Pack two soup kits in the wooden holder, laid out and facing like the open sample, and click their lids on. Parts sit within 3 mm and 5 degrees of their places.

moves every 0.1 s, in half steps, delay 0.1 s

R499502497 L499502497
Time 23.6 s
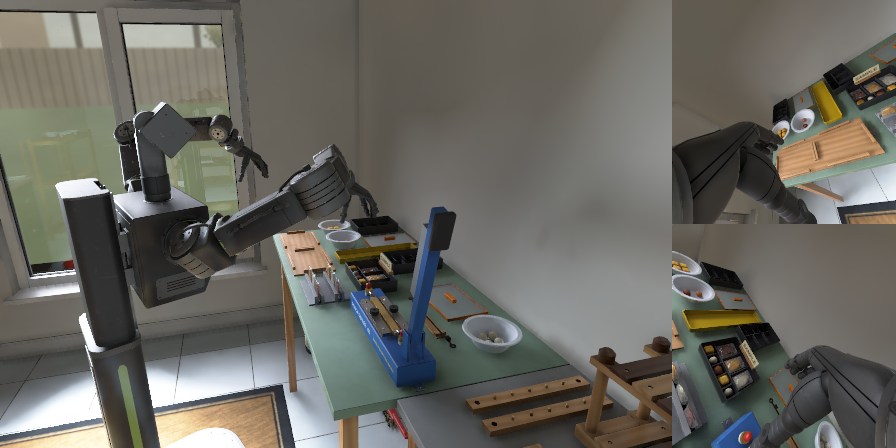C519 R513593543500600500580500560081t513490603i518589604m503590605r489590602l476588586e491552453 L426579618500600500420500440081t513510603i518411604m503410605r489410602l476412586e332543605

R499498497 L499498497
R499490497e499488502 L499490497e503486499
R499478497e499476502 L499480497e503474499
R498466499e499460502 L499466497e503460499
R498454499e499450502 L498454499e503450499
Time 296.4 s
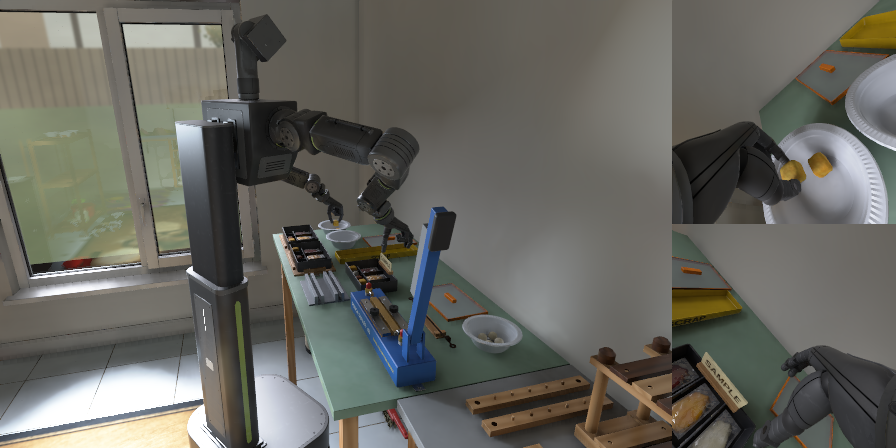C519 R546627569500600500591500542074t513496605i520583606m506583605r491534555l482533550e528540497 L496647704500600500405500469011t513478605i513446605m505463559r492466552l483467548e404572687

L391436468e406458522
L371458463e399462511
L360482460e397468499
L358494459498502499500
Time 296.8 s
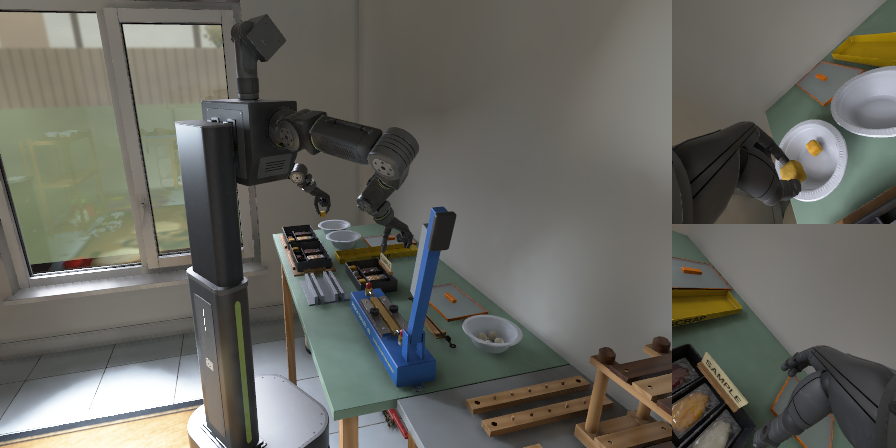C519 R546627569500600500591500542074t513496605i520583606m506583605r491534555l482533550e528540497 L480636699500600501405501470011t513478605i513446605m505463559r492466552l483467548e387565690

L356502456
L360506458
L375520463497502501500
L396534470
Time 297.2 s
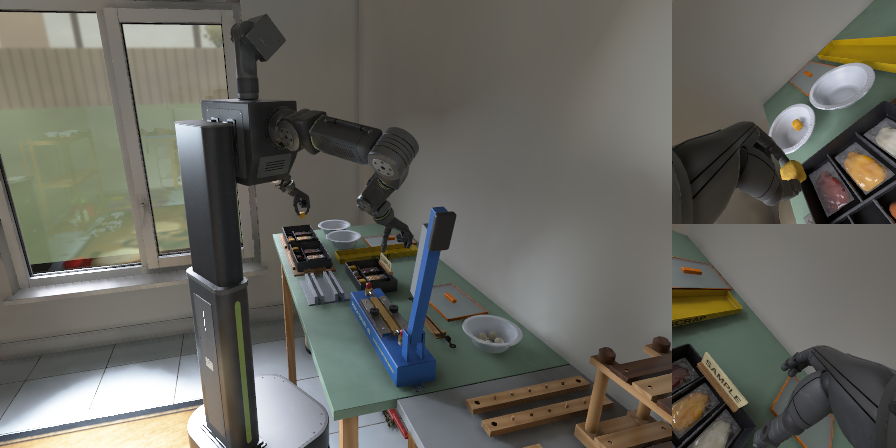C519 R546627569500600500591500542074t513496605i520583606m506583605r491534555l482533550e528540497 L458635693501600500404501470011t513478605i513446605m505463559r492466552l483467548e367559688

L429544479
L460546489
L482534496
L492520497500500500500
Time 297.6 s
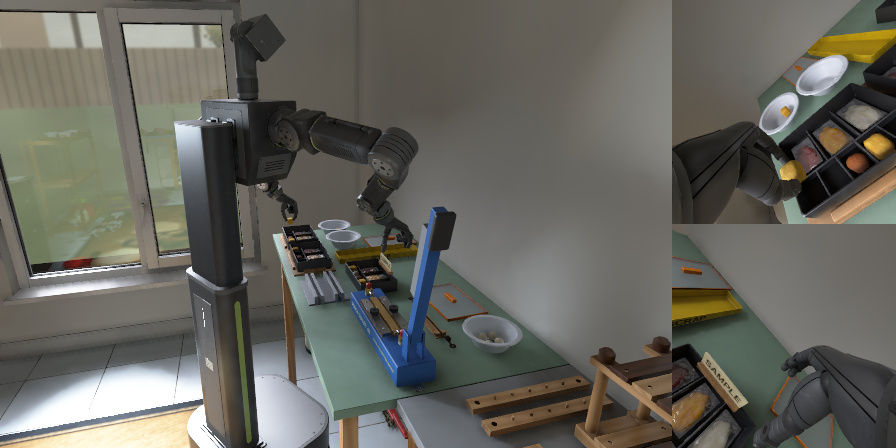C519 R546627569500600500591500542074t513496605i520583606m506583605r491534555l482533550e528540497 L447641690500600500404500471011t513478605i513446605m505463559r492466552l483467548e359556685

hold
hold
hold
hold
hold
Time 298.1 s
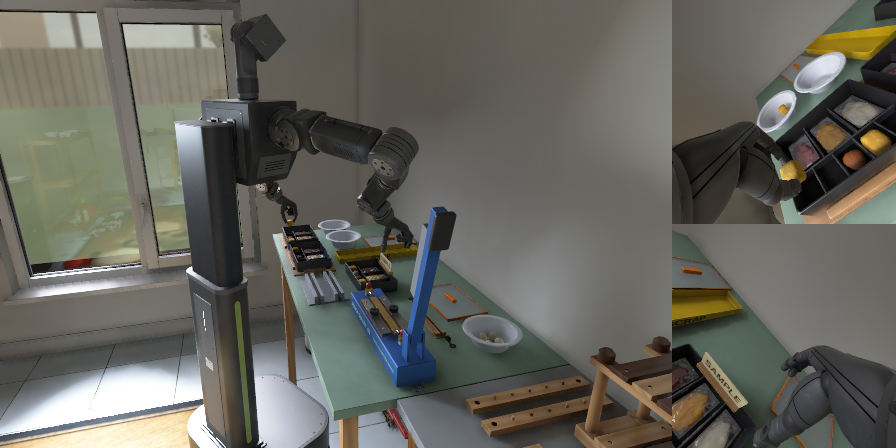C519 R546627569500600500591500542074t513496605i520583606m506583605r491534555l482533550e528540497 L447643689500600500404500471011t513478605i513446605m505463559r492466552l483467548e359557684

Lt501496499i500502500m500500499l500499499
hold
hold
L495512503i501505499r500500499
L492522504
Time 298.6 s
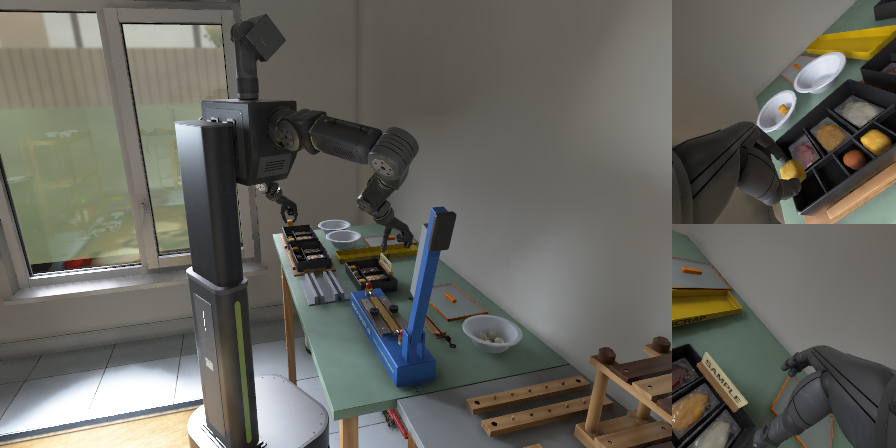C519 R546627569500600500591500542074t513496605i520583606m506583605r491534555l482533550e528540497 L447643689500600500404500471010t513477604i512445606m506463558r492466552l482466547e359557684

L492534504
L492540504
L496538501
L496530501
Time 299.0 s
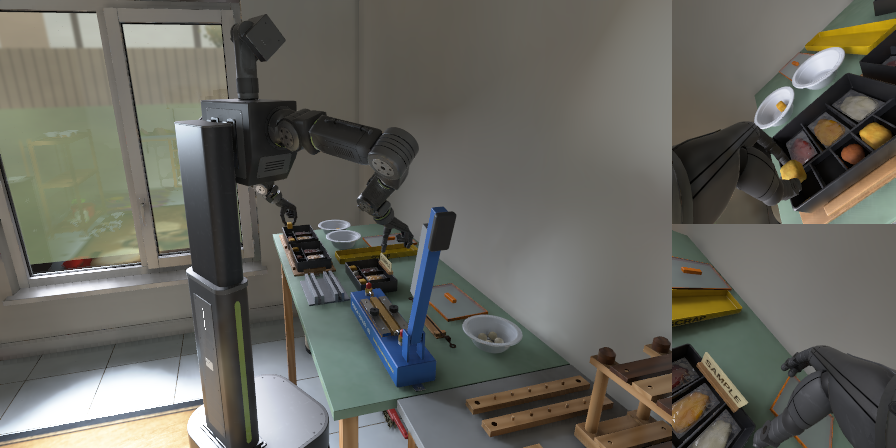C519 R546627569500600500591500542074t513496605i520583606m506583605r491534555l482533550e528540497 L447646690500600500404500471010t513477604i513446606m506463558r492466551l482466547e360560684

L496520499
hold
L496506499
hold
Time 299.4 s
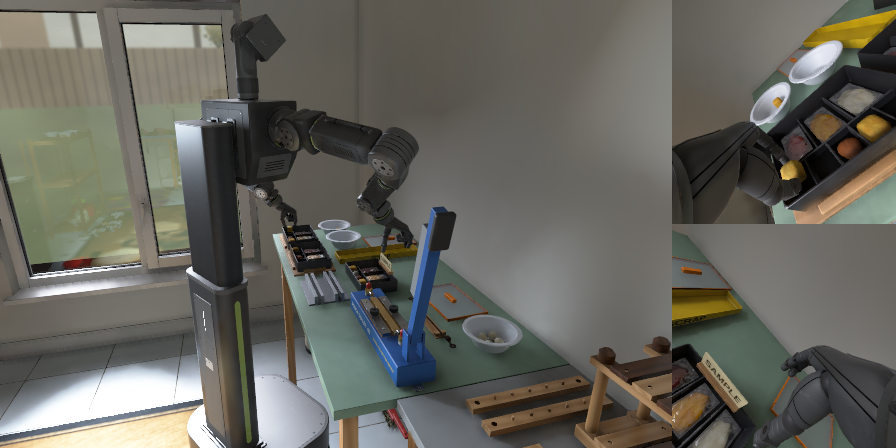C519 R546627569500600500591500542074t513496605i520583606m506583605r491534555l482533550e528540497 L447650690500600500404500471010t513477604i513446605m506463558r492466551l482466547e361562683

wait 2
Li500503499
Lt500499500i500501500
Lt500501500i500499500
Lt500502500i500499500
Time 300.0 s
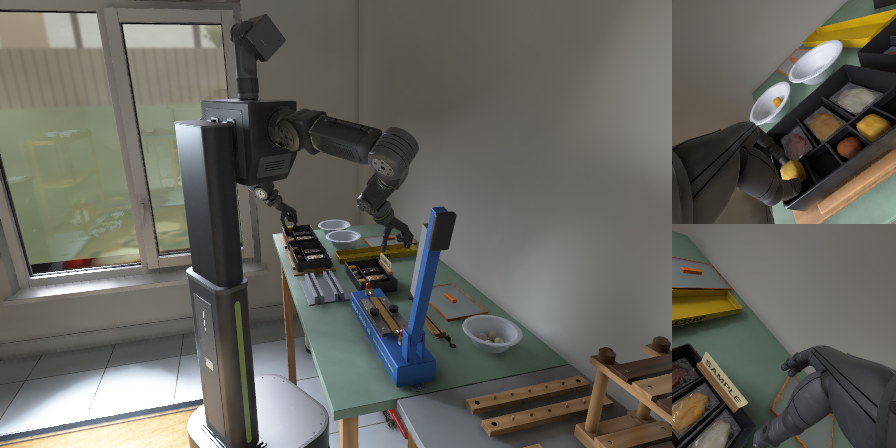C519 R546627569500600500591500542074t513496605i520583606m506583605r491534555l482533550e528540497 L447650690500600500404500471011t513478604i513445606m506463558r492466551l482466547e361562683

Lt500502500i500498500
Lt500503500i500497500
Li500497500
Li500497500m500500501r500500501l500500501
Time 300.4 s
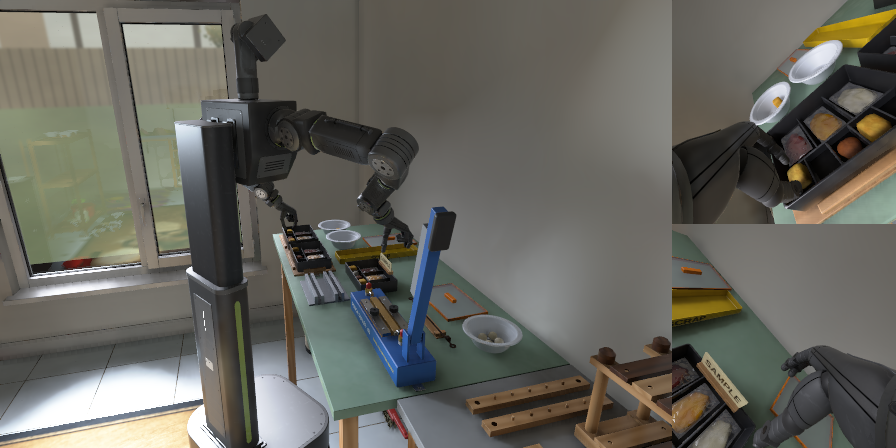C519 R546627569500600500591500542074t513496605i520583606m506583605r491534555l482533550e528540497 L447650690500600500404500471015t513480604i513443606m506463558r492466551l482466547e361562683

Lm500500502r500500502l500501502
hold
Lm500500502r500500502
Ll500500501
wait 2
L496500499
L496492499
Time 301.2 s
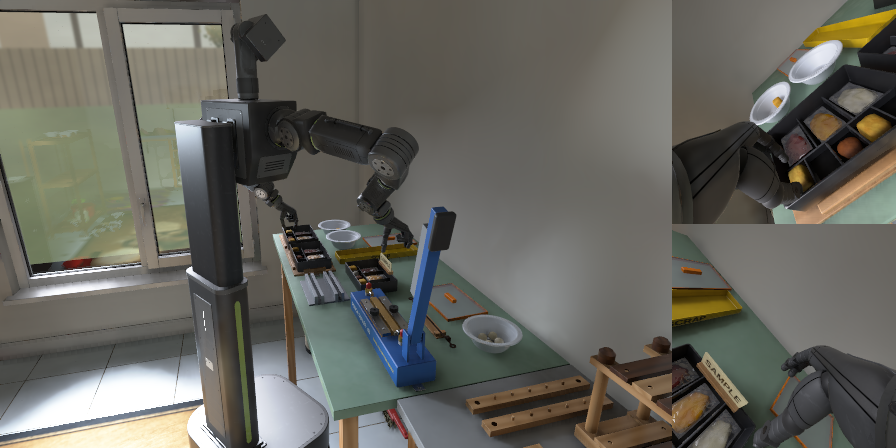C519 R546627569500600500591500542074t513496605i520583606m506583605r491534555l482533550e528540497 L447650690500600500404500471017t513481604i513440606m506463561r492466554l482467549e361562683

L496480501
L492466510m500500501r500500501
L489456520l500500501
L485458527
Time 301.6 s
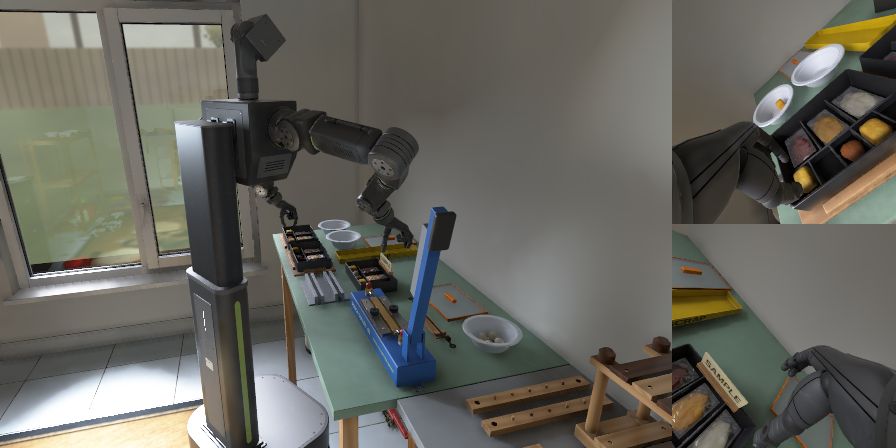C519 R546627569500600500591500542074t513496605i520583606m506583605r491534555l482533550e528540497 L446646691500600500404500471017t513481604i513440606m506463561r492466555l482467549e360560684

L485466525
L488482517
L493492508
hold
